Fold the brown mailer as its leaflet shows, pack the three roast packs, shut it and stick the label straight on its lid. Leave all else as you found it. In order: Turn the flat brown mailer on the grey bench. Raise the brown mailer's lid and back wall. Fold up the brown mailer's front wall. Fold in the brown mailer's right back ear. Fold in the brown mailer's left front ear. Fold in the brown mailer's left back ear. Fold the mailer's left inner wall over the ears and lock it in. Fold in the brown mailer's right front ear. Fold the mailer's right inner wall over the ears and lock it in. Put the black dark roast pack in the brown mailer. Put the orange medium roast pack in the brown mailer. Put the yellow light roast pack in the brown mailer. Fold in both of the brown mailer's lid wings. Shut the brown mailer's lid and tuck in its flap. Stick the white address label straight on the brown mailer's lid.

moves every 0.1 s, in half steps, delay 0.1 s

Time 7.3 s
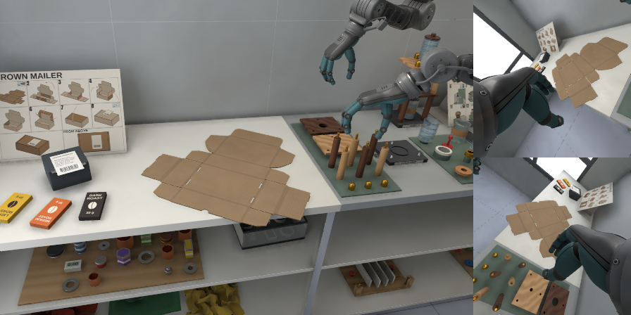C534 R584613535525597505405526481040t515520624i521574625m504575625r488574622e660574599 L584617459489599492594508467061t515491625i521415625m504413625r488415622e695562420

Rt501512498i500491499m500495499 L576502556495538505500t500495500i500504500m500503500
Rt500504500i500497500m500499500 L576502554495540505500t500505500i500498500m500501500
Rt500498500i500503500 L574504553493540505500
L574504554493540505500
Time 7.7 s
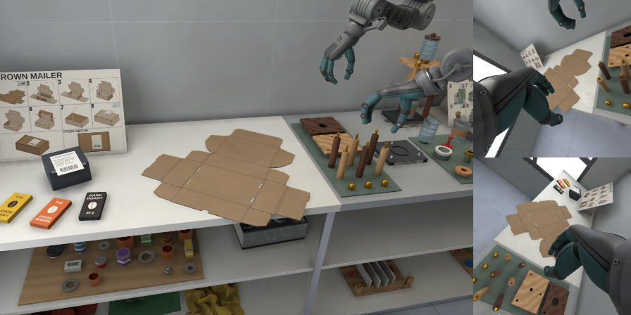C534 R584613535526597505405526481028t516527623i521567625m504572625r488573622e660574599 L599618470482598491581509442055t515487625i521418625m504416625r488415622e702555414

L574504556493540505500
L574502554493540505500
L574504554493538505500
L574502556493538507500
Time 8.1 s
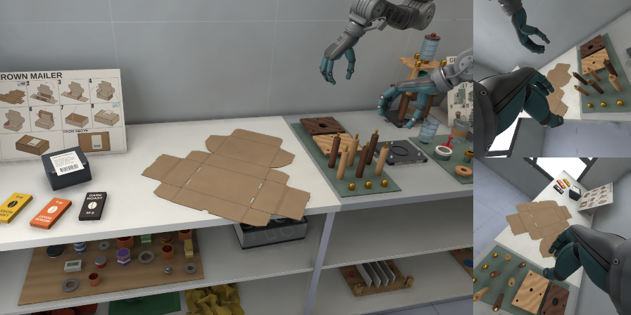C534 R584613535525597505405526481036t515521624i521572625m504572625r488573622e660574599 L614618481476597491561508421059t515490625i521416625m504415625r488415622e705549409

L576504556493540505500
L576502554493540505500
L571502551493538505500
L560502545495532505500
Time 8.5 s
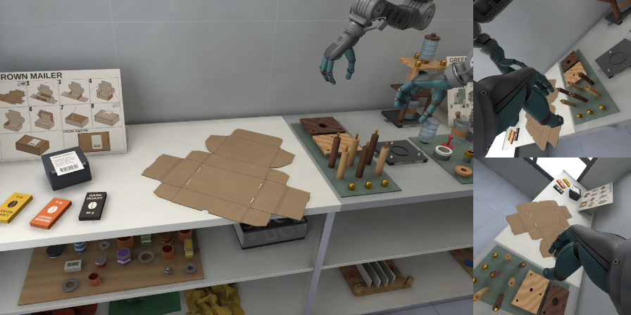C534 R584613535525597505405526481036t515521624i521572625m504572625r488573622e660574599 L629619493469595494537506407059t515490625i521416625m504415625r488415622e705547407

L546502535496526503500
L526502520
hold
L500500500500500500500
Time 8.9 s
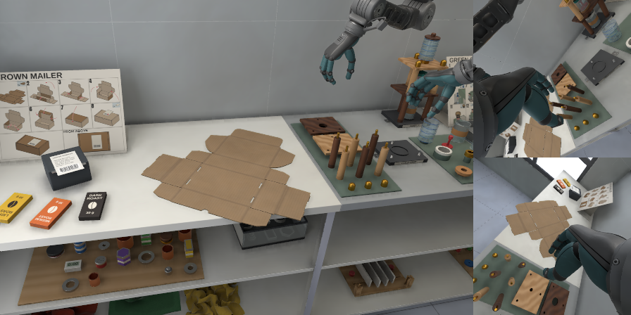C534 R584613535525597505405526481036t515521624i521572625m504572625r488573622e660574599 L639619500466594496519503402059t515490625i521416625m504415625r488415622e705546407

hold
hold
B502500496
B507500490
B513500481
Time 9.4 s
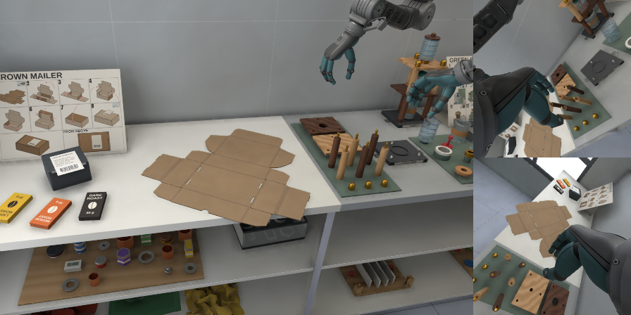C534 R584613535526597505405526481036t515521624i521572625m504572625r488573622e660574599 L639619500466594496519503402059t515490625i521416625m504415625r488415622e705546406

L498500500 B518500473
B523501465
B529502458
B535503451
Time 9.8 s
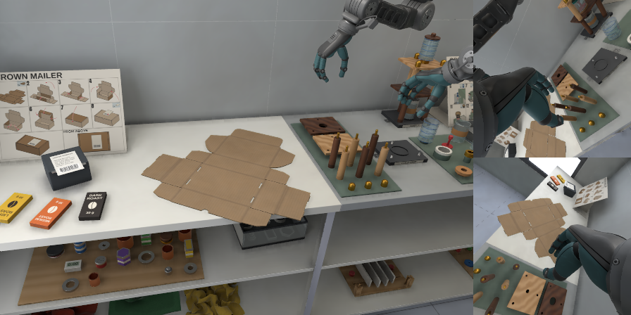C534 R579613540526597503404526487036t515521624i521572625m504572625r488573622e659574599 L631619501466594499512503401059t515490625i521416625m504415625r488415622e690547403

B540504445
B545506438
B550509432
B554513427
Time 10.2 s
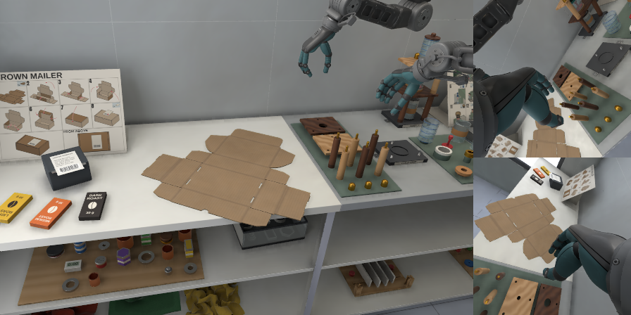C534 R567613549526597499403526502036t515521624i521572625m504572625r488573622e655574596 L612619503466594504497503400059t515490625i521416625m504415625r488415622e656547398

B558517423
B561521419
B564526416
B564531414
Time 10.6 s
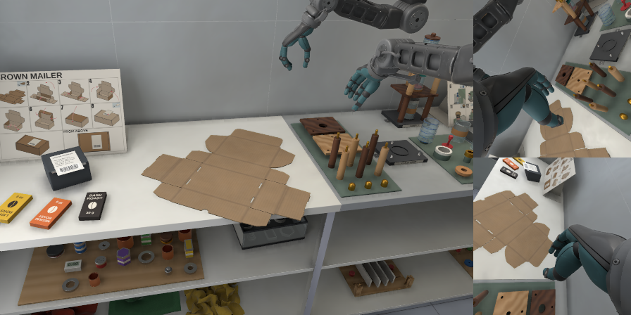C534 R551613562525597493406526523036t515521624i521572625m504572625r488573622e647574588 L586619507467594511476503403059t515490625i521416625m504415625r488415622e606547394

B564536412
B563540410
B561544410
B557548411
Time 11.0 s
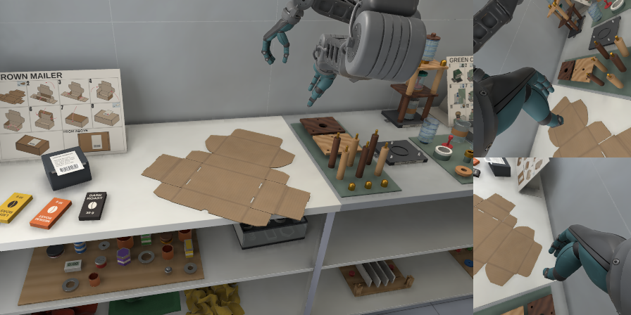C534 R536613572522597487415526545036t515521624i521572625m504572625r488573622e635574574 L556619511471594519453503412059t515490625i521416625m504415625r488415622e548547397

B552550412
B547551414
B542552417
B537551420
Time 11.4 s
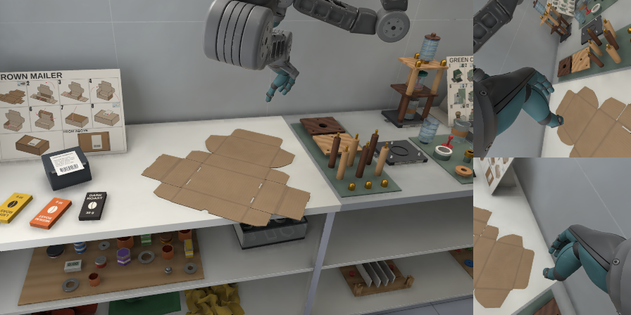C534 R523613580518597482431526567036t515521624i521572625m504572625r488573622e618574552 L526619515477594526430503429059t515490625i521416625m504415625r488415622e480547409

B532550424
R500500502 B526547428
B521544434
B517539440
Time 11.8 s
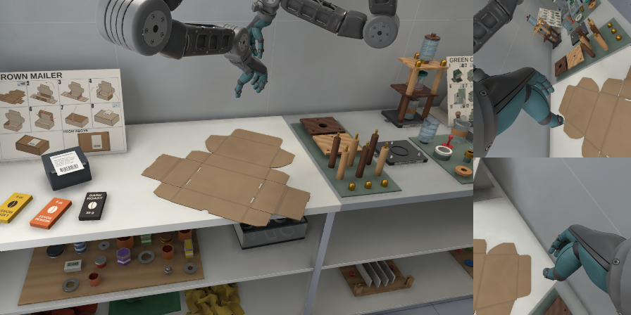C534 R518613582514597478444526579036t515521624i521572625m504572625r488573622e608574538 L508619518483594530418503443059t515490625i521416625m504415625r488415622e449547420

B513535446
B510531452
B508526460
B505521467
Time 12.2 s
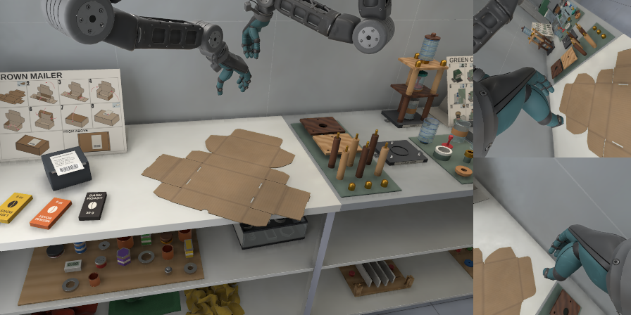C534 R516613581511597476458526587036t515521624i521572625m504572625r488573622e598574524 L496619520488594532410503457059t515490625i521416625m504415625r488415622e422547432

B503516475
B502510483
B501505492
hold
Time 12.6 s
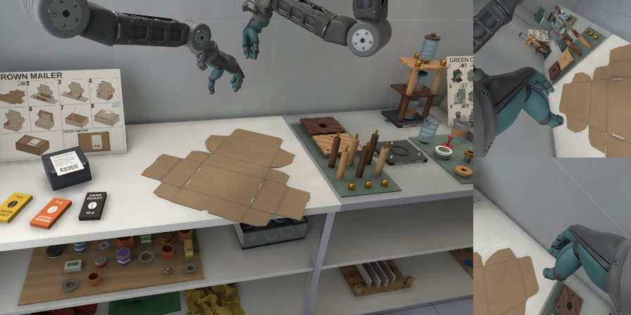C534 R516613581509597476464526590036t515521624i521572625m504572625r488573622e593574518 L491619521490594533407503464059t515490625i521416625m504415625r488415622e411547439

hold
hold
hold
hold
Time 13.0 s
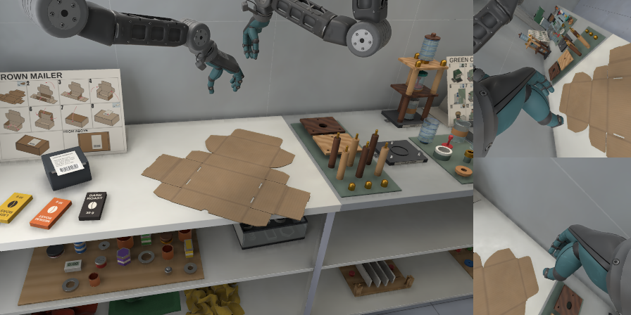C534 R516613581509597476465526590036t515521624i521572625m504572625r488573622e593574517 L491619521491594533407503464059t515490625i521416625m504415625r488415622e411547439

R500504500 L500504500
R500516500e500516500 L500516500e500516500
R500532500e500532500 L500530500e500532500
R500546500e500544500 L500546500e500544500
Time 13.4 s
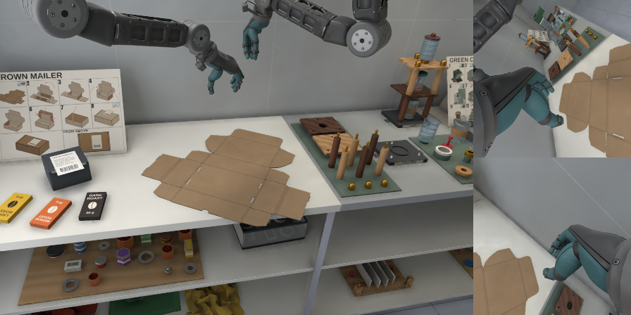C534 R516614581509597476465526590036t515521624i521572625m504572625r488573622e593575517 L491621521491594533407503464059t515490625i521416625m504415625r488415622e411547439

R500552500e502544498 L500554500e502546502
R500550500e502544500 L500552500e502546502
R500548500e502544500 L500548500e500544500
R500542500e500544500 L500542500e500544500
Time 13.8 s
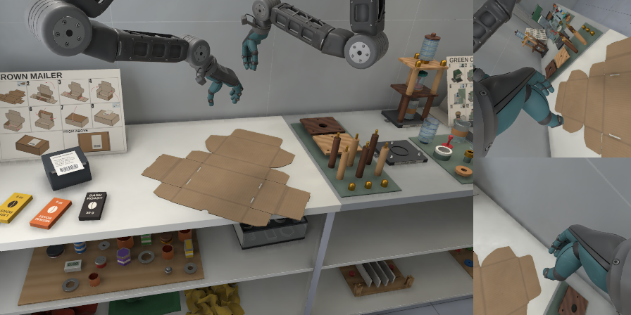C534 R516625581509597476465526590036t515521624i521572625m504572625r488573622e593584517 L491631521491594533407503464059t515490625i521416625m504415625r488415622e411557440

R500544500e500544498 L500544500e500544500
R500540500e500544500 L500540500e500542500
R500542500e500544500 L500542500e500542500
R500542500e500544500 L500544500e500544500
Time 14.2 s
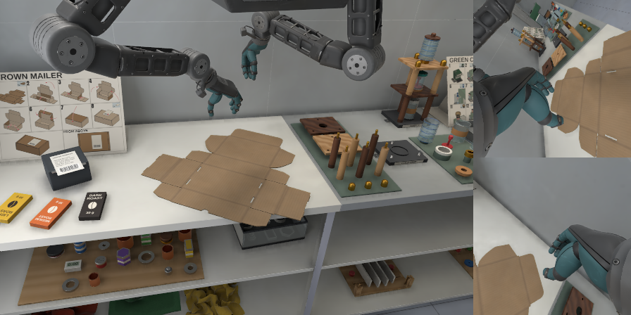C534 R516633581509597476465526590036t515521624i521572625m504572625r488573622e593593517 L491640521491594533407503464059t515490625i521416625m504415625r488415622e411566440

R500540500e500544500 L500542498e498542500
R500530500e498544502 L500530500e496538499
Re498528502 Le498522498
R500504500
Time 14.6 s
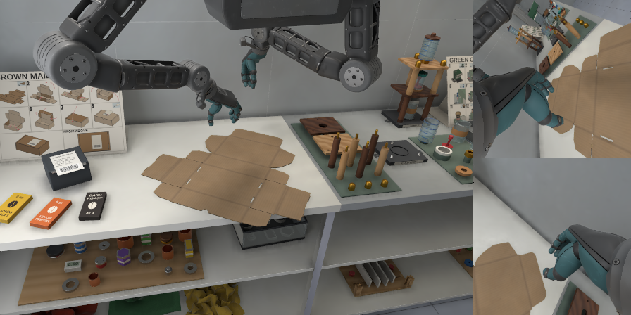C534 R516641581509597476465526590036t515521624i521572625m504572625r488573622e593602517 L491648521491594533407503464059t515490625i521416625m504415625r488415622e411574440

hold
hold
R500502500
hold
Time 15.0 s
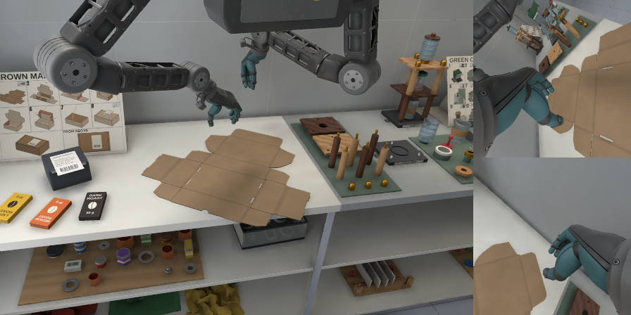C534 R516642581509597476465526590036t515521624i521572625m504572625r488573622e593603517 L491648521491594533407503464059t515490625i521416625m504415625r488415622e410575439

Re521498531
Re545492563
Re557484586
R500500500e553478588
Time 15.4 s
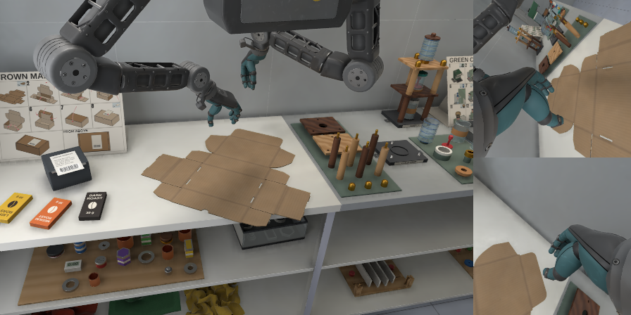C534 R516642581509597476465526590036t515521624i521572625m504572625r488573622e597602523 L491648521491594533407503464059t515490625i521416625m504415625r488415622e410575439

Re545474588
Re539470587
Re534466583
R500502500e528462582
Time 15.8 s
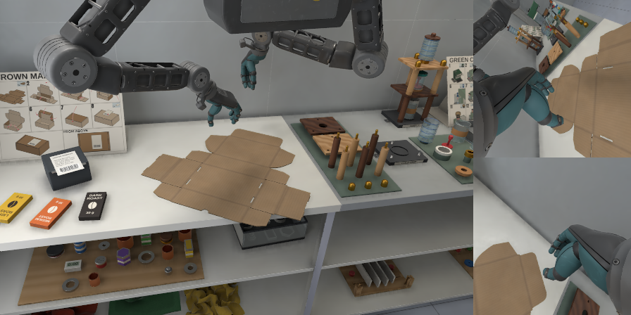C534 R516642581509597476465526590036t515521624i521572625m504572625r488573622e608596545 L491648521491594533407503464059t515490625i521416625m504415625r488415622e411575439

R500502498e523460579
Re517458576
Re512456573
R500500500e508454570
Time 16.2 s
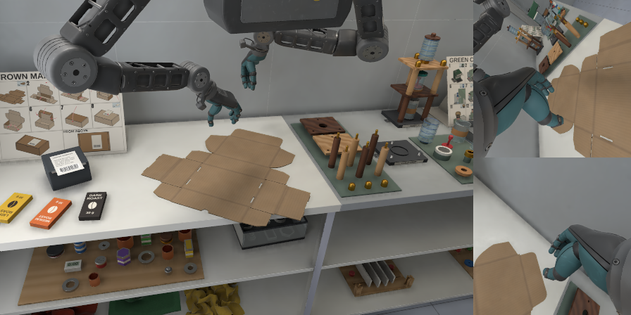C534 R516642581509597476465525590036t515521624i521572625m504572625r488573622e611589557 L491648521491594533407503464059t515490625i521416625m504415625r488415622e411575439

Re503454566
Re501454565
R500500500e496452561
Re493452558
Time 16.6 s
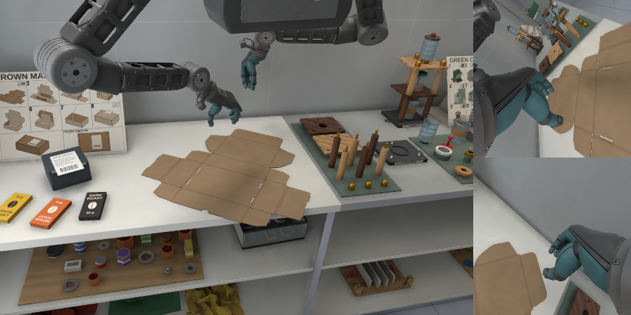C534 R516642581509597476465525590036t515521624i521572625m504572625r488573622e612580571 L491648521491594533407503464059t515490625i521416625m504415625r488415622e411575439

R502500500e493462542
hold
hold
hold
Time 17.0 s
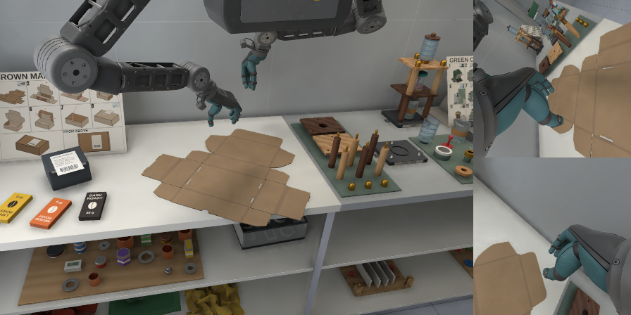C534 R516642581509597476465525590036t515521624i521572625m504572625r488573622e611573579 L491648521491594533407503464059t515490625i521416625m504415625r488415622e411575439

hold
R510508478498498498500 L485506492500500498500
R522518452496498499500 L467512483499498496500
R534530425493496497500 L447518472499498494500
R540536412493496497500 L440522468501498492500
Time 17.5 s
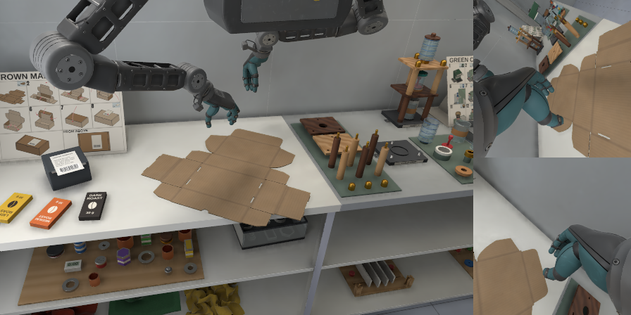C534 R518643576510596475465527589036t515521624i521572625m504572625r488573622e612574577 L488649520492594533407504464059t515490625i521416625m504415625r488415622e408572439

R543538406493496497500e523512470 L434524467501498492500
R544538401493496497500e521510470 L433524465501496492500
R545536403493496497500e521512468 L434524467501496492500
R545538403493496497500e520514464 L434524467501498492500
